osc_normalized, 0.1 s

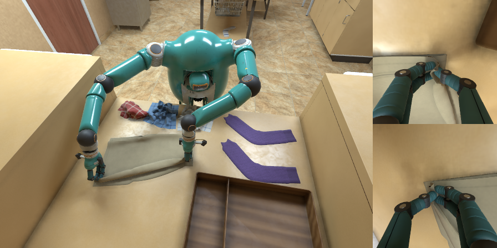R 647 -481 31, 30 -10 -95, -94 16 -31, 0, tips 0 -5 142, 12 7 145, -12 6 145. L 542 -55 32, 14 -6 -99, 99 -6 14, 0, tips 0 7 143, 12 -6 144, -12 -7 145. Base. Camera 1028 -7 878, -64 -6 -77, -3 100 -5

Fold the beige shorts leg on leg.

[0.006, 0.002, -0.004, 0.000, 0.000, 0.000, 1.00, 0.000, 0.000, 0.000, 0.000, 0.000, 0.000, 0.000, 0.000, 0.000, 0.000, 0.000, 0.000, 0.000, 0.000, 0.000, 1.00, 0.000, 0.000, 0.000, 0.000, 0.000, 0.000, 0.000, 0.000, 0.000, 0.000, 0.000, 0.000]
